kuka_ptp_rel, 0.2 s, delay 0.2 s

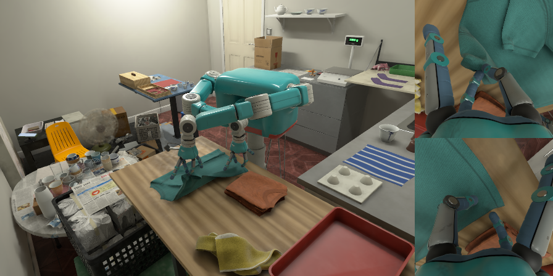R joints 90 2 -80 82 86 -83 17, 331 115 42, -1 -1 -100, 18 98 -1, 30, tips 0 -22 123, 96 0 109, 0 22 123, -93 0 112. L joints 100 17 -96 46 -72 74 -50, 599 40 113, 13 -2 -99, -11 -99 0, 0, tips 0 4 125, 83 0 119, 0 -8 124, -75 0 122. Torso joints 471. Base. Camera 1218 755 760, -64 -61 -46, -66 75 -7

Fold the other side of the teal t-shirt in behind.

R: PTP_REL {A1 -0.63, A2 -0.84, A3 -1.06, A4 -1.66, A5 -0.40, A6 1.07, A7 -0.83}
R: GRIP(28.0)
R: SET_middle({middle_x 0.0, middle_y -0.9, middle_z 0.1})
L: PTP_REL {A1 -0.14, A2 -0.04, A3 -0.04, A4 -0.02, A5 -0.04, A6 -0.12, A7 -0.01}
SET_torso({t1 1.3})
